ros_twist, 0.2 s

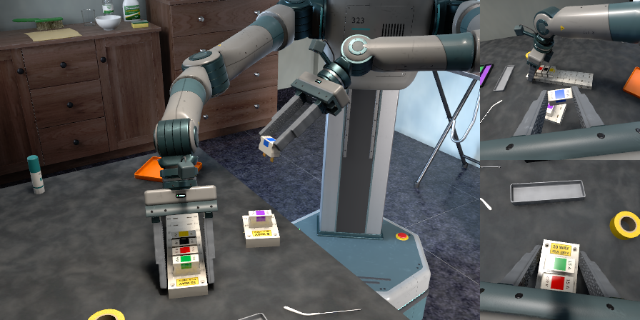R 910 -394 20, 47 14 -87, 28 -96 0, 74. L 652 -259 193, 49 -66 -57, -80 -60 0, 47. Camera 1624 -193 614, -89 -13 -44, -13 99 -1

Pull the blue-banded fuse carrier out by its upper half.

right_twist: {linear: {x: 0.000, y: 0.000, z: 0.000}, angular: {x: 0.00, y: 0.00, z: 0.00}}
right_gripper: {position: 0.098}
left_twist: {linear: {x: 0.000, y: 0.000, z: 0.000}, angular: {x: 0.00, y: 0.00, z: 0.00}}
left_gripper: {position: 0.037}
